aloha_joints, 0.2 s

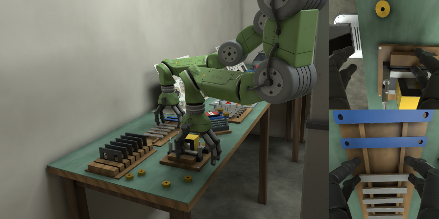R joints 0 4 35 44 149 101 -32, 528 -200 24, 0 0 -100, -100 -1 0, 76, tips 18 -49 147, 18 43 147, -18 53 147, -18 -54 146. L joints -26 -49 41 98 35 -109 -118, 250 115 47, 0 0 -100, 100 1 0, 105, tips 18 61 147, 18 -61 147, -18 -61 146, -18 61 147. Torso joints 832. Base. Camera -119 898 464, 50 -82 -28, -86 -50 -7
[-0.456, -0.862, 0.714, 1.712, 0.610, -1.904, -2.062, 0.84, 0.018, 0.061, 0.147, 0.018, -0.061, 0.147, -0.018, -0.061, 0.146, -0.018, 0.061, 0.147, 0.005, 0.073, 0.619, 0.774, 2.595, 1.766, -0.559, 0.60, 0.018, -0.049, 0.147, 0.018, 0.043, 0.147, -0.018, 0.053, 0.147, -0.018, -0.054, 0.146, 0.832, 0.000, 0.000, 0.000]

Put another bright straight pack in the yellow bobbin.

[-0.416, -0.868, 0.716, 1.722, 0.618, -1.914, -2.099, 0.84, 0.018, 0.061, 0.147, 0.018, -0.061, 0.147, -0.018, -0.061, 0.146, -0.018, 0.061, 0.147, 0.005, 0.077, 0.616, 0.771, 2.596, 1.765, -0.559, 0.53, 0.018, -0.052, 0.146, 0.018, 0.052, 0.146, -0.018, 0.052, 0.147, -0.018, -0.052, 0.146, 0.832, 0.000, 0.000, 0.000]
